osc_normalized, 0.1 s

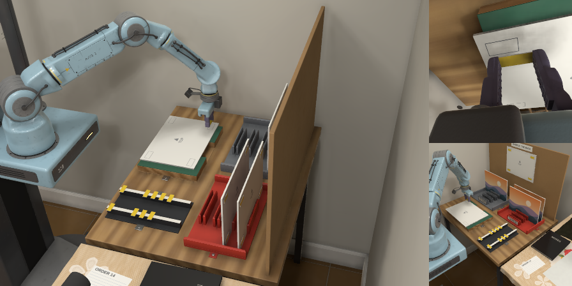R 524 430 70, 1 0 -100, 1 -100 0, 33. Base. Camera 1090 -1111 1181, -27 75 -60, 95 31 -4

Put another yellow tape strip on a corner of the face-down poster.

[0.000, 0.016, 0.000, 0.000, 0.000, 0.000, 0.18, 0.000, 0.000, 0.000]
